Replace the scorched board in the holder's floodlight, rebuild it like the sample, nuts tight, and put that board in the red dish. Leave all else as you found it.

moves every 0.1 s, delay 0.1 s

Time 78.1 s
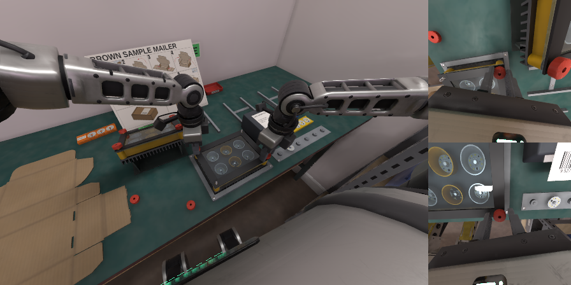C550 R544601316500600500582500557036e612533294 L485600322500600500489500599025e433518280 E477550

R500499500500559500500e500498501
R500500500500559500500
R500500500500558500500
R500500499500558500500
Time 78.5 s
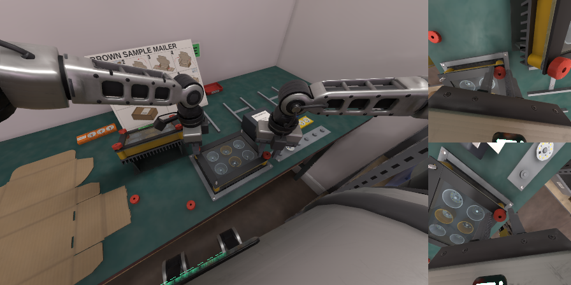C550 R544601316500600499596500474036e612533294 L485600322500600500489500599025e433518280 E477550

R500500500500559500500
R500500500500559500500
R500500501500559500500
R500500500500559500500e500498501
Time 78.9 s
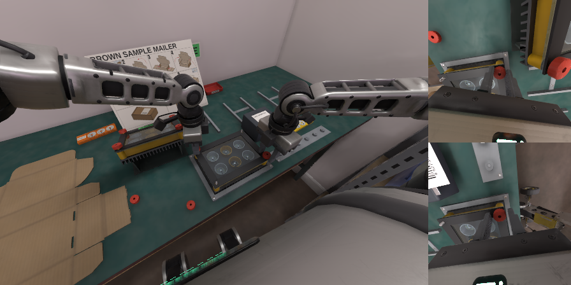C550 R544601315500600500542500409036e612533294 L485600322500600500489500599025e433518280 E477550

R500500500500555500500
R500500500500534500500
R500500500500509500483
R500500500500478500500
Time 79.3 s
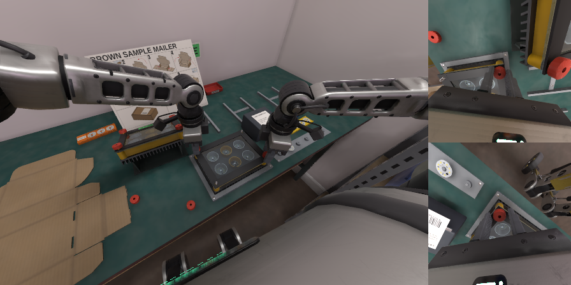C550 R544601316500600500481500402031e612533294 L485600322500600500489500599025e433518280 E477550

R500500500500454500500
R500500500500443500500
R500500500500441500500
R500500500500441500500
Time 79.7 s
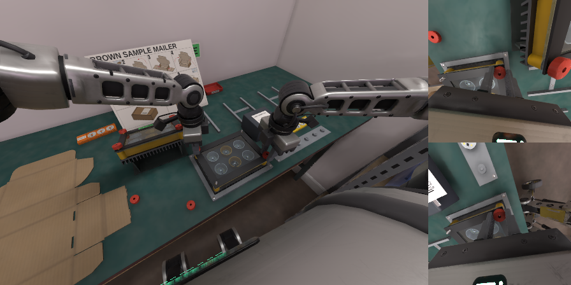C550 R544601316500600500545500411025e612533294 L485600322500600500489500599025e433518280 E477550

R500500500500441500500
R500500500500441500500e500497501
R500500500500441500500
R500500500500441500500
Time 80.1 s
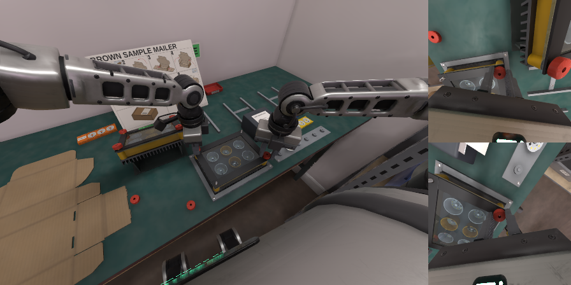C550 R544601315500600500594500467025e612533294 L485601322500600500489500599025e433518280 E477550

R500500500500442500500
R500500500500442500500
R500499500500445500500
R500498500500465500500
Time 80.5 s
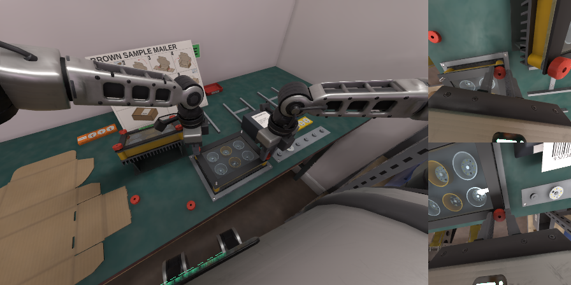C550 R544602315500600500580500559025e612534294 L485601322500600500489500599025e433518280 E477550

R500498500500487500500
hold
R500499500
hold
hold
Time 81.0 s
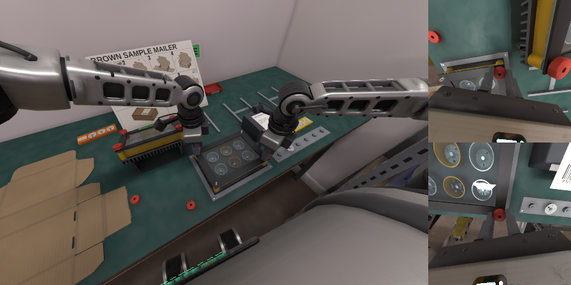C550 R544601315500600500566500575025e612533294 L485601322500600500489500599025e433518280 E477550

R500501500
R500502500500504500511
R500502500500524500500
R500501500500546500500
R500500500500557500500
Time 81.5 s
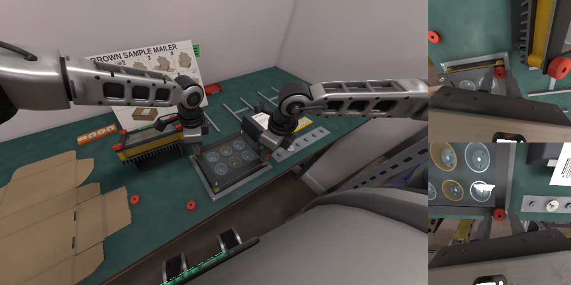C550 R544601315500600500576500564036e612534294 L485601322500600500489500599025e433518280 E477550

R500500500500559500500
R500500500500559500500
R500501500500559500500
R500500500500558500500
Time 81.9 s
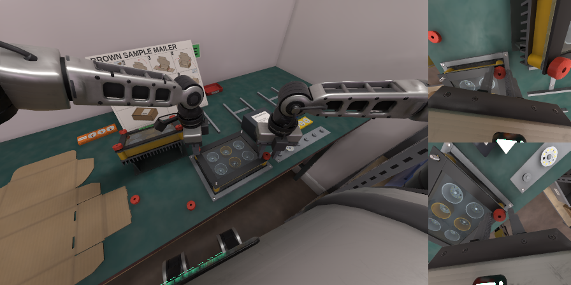C550 R544602315500600500599500484036e612534294 L485601322500600500489500599025e433518280 E477550

R500500500500558500500
R500500500500559500500
R500500500500559500500
R500500500500559500500e500497501
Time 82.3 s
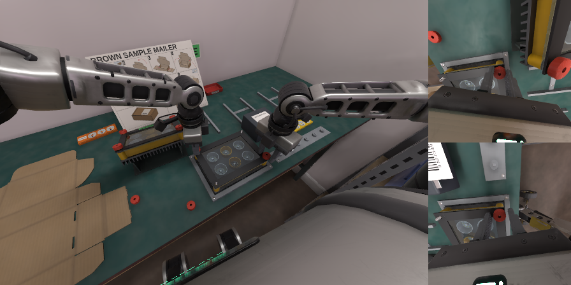C550 R544602316500600500552500414036e612535294 L485601322500600500489500599025e433518280 E477550

R500500500501559500500
R500500500501559500500
R500500499500559500500
R500499500500558500500
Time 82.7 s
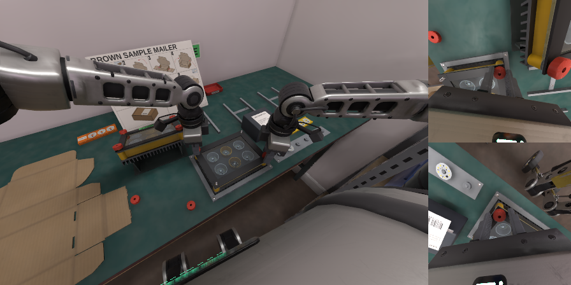C550 R544602315500600500467500405036e612534294 L485601322500600500489500599025e433518280 E477550

R500500500500558500500
R500500501500559500500
R500500500500559500500
R500500500500559500500
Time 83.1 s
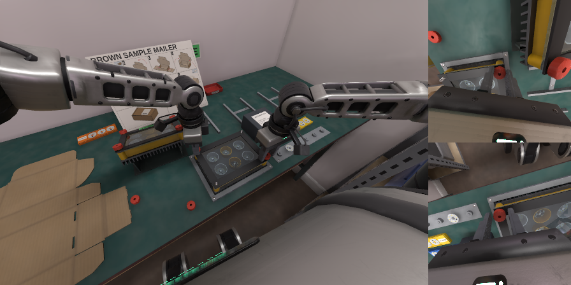C550 R544602316500600500407500464036e612535293 L485601322500600500489500599025e433518280 E477550

R500500500500559500500
R500501500500559500500e500497502
R500500500500558500500
R500499500500558500500
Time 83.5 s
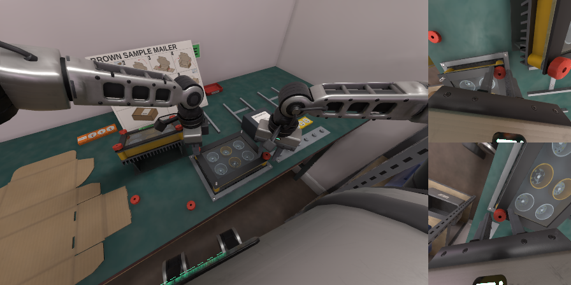C550 R544602315500600500413500549036e612535294 L485601322500600500489500599025e433518280 E477550

R500500500500555500500
R500500500500535500500
R500500500500509500483
R500500500500478500500
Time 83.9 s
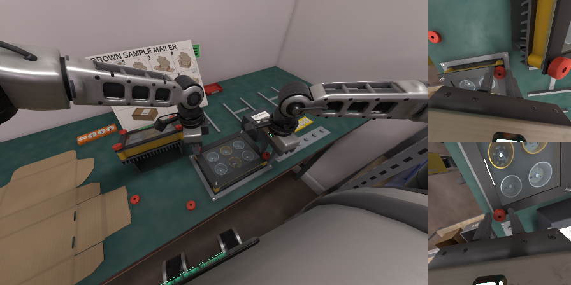C550 R544601315500600500467500594036e612534294 L485601322500600500489500599025e433518280 E477550

R500500500500454500500
R500500500500443500500
R500500500500441500500
R500500500500441500500
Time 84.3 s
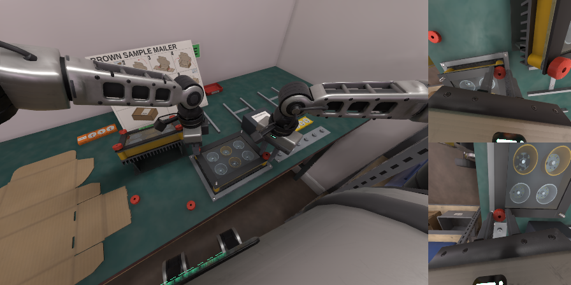C550 R544601316500600500430500572025e612535294 L485601322500600500489500599025e433518280 E477550

R500500500500441500500
R500500500500441500500
R500500500500442500500
R500500500500442500500e501496501
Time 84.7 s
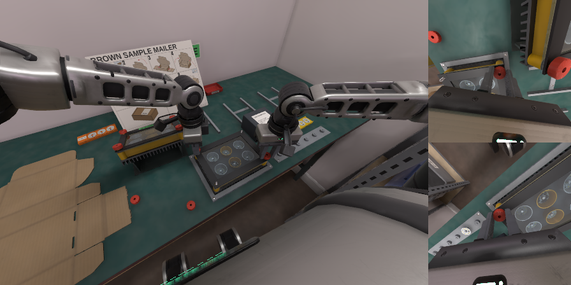C550 R544601315500600500402500481025e612535293 L485601322500600500489500599025e433518280 E477550

R500500500500441500500
R500500500500441500500
R500500500500441500500
R500500500500441500500
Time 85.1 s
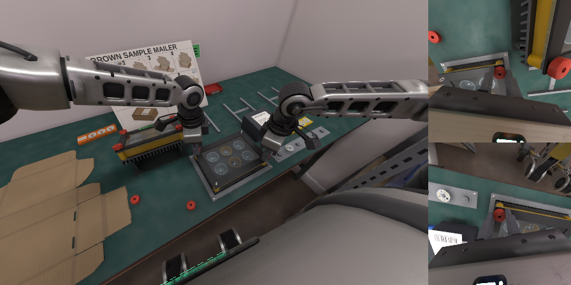C550 R544602315500600500451500413025e612534294 L485601322500600500489500599025e433518280 E477550

R500500500500441500500
R500500500500441500500
R500500500500441500500
R500500500500442500500
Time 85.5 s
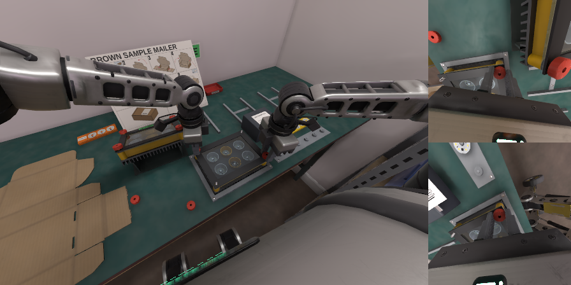C550 R544602316500600500536500407025e612534294 L485601322500600500489500599025e433518280 E477550

R500500500500442500500
R500500500500441500500
R500500500500441500500e499497502
R500500500500441500500
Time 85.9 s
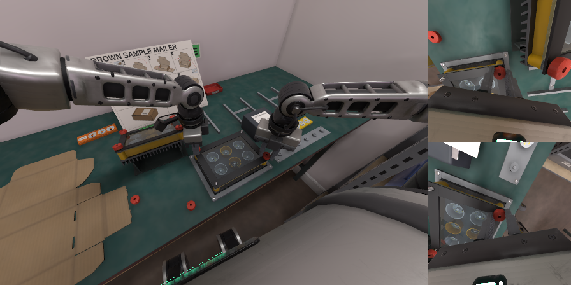C550 R544602315500600500594500467025e612535293 L485601322500600500489500599025e433518280 E477550

R500499500500441500500
R500500500500441500500
R500500500500445499500
R500499500500466499500
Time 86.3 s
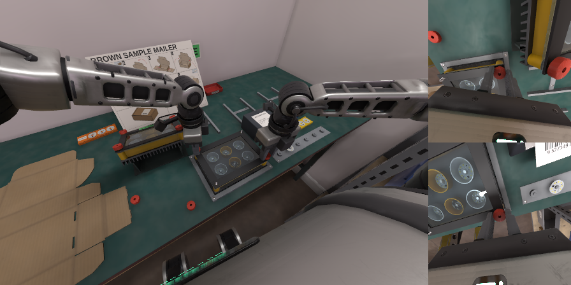C550 R544601315500600500586500551025e612534294 L485601322500600500489500599025e433518280 E477550

R500498500500487500500
R500498500
hold
hold
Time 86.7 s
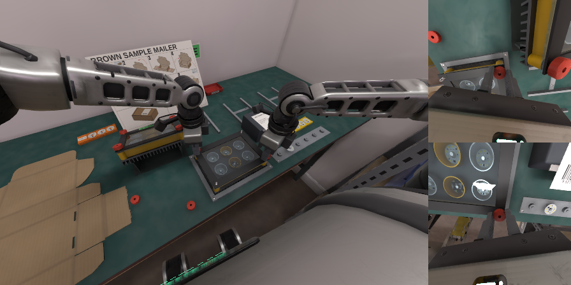C550 R544601316500600500566500575025e612534294 L485601322500600500489500599025e433518280 E477550

hold
R500501500
R500502500500504500511
R500502500500525500500
R500501500500546500500
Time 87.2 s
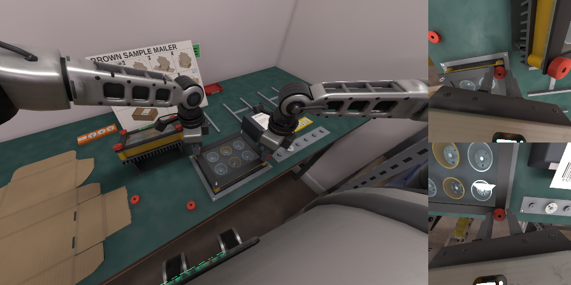C550 R544601315500600500571500571036e612534294 L485601322500600500489500599025e433518280 E477550

R500500500500556500500
R500500500500559500500
R500500500500559500500
R500500500500559500500e500498501
